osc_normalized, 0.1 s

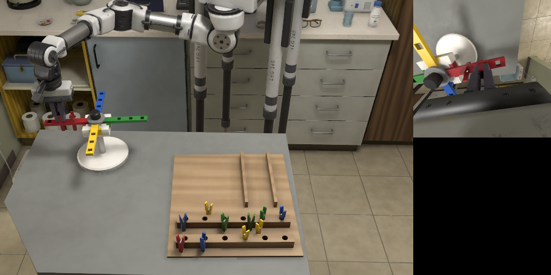R 733 -339 173, -1 0 -100, 50 -87 -1, 8. Base. Camera 1532 569 1030, -69 -34 -64, -44 90 0

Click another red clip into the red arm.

[0.000, 0.000, -0.028, 0.003, 0.001, 0.000, 0.90, 0.000, 0.000, 0.000]
